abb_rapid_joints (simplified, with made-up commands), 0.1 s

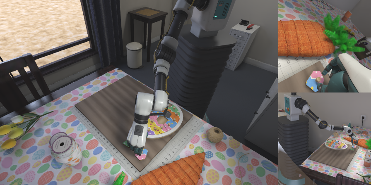R joints 33 34 46 23 -48 10, 527 -598 61, 0 0 -100, 86 -51 0, 12, tips 15 28 124, 15 66 126, 7 43 74, -10 41 66, -22 39 60. Torso joints 395. Base. Camera 863 -705 723, -71 21 -67, 27 96 0
MoveAbsJ [32.5,34.3,46.4,22.6,-47.6,10.4], v10, fine, tool0;
g_MoveTo 11.8;
Set_thumb [14.9,27.8,124.4];
Set_index [14.8,65.9,125.6];
Set_middle [6.6,43.3,74.1];
Set_ring [-9.8,40.6,65.6];
Set_little [-21.7,39.1,59.8];
Set_torso [394.9];
Set_base [0.0,0.0,0.0];

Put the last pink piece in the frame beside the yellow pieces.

MoveAbsJ [33.2,33.9,44.7,22.4,-46.5,9.8], v80, fine, tool0;
g_MoveTo 11.9;
Set_thumb [15.0,28.0,123.8];
Set_index [14.6,66.2,125.3];
Set_middle [6.2,43.5,74.0];
Set_little [-21.5,39.1,59.4];
Set_base [0.0,-0.1,0.0];
